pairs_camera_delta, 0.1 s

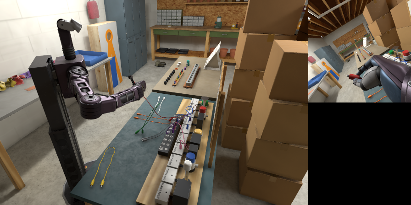R -116 -115 1154, -58 -10 81, 79 -31 53, 2, tips 13 29 104, 13 50 104, 6 38 53, -9 35 47, -18 35 43. Base. Camera 838, -2 -87 -50

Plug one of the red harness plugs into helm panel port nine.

position x=-10 y=-53 z=-17 rotation rx=+5.4 ry=+5.3 rz=+6.6 grip=-2 thumb thumb_x=+1 thumb_y=+14 thumb_z=-5 index index_x=+2 index_y=-13 index_z=-5 middle middle_x=+0 middle_y=+0 middle_z=+0 ring ring_x=+0 ring_y=+0 ring_z=+0 little little_x=+0 little_y=+0 little_z=+0 | base forward=+0 left=+0 turn_left=+0.0
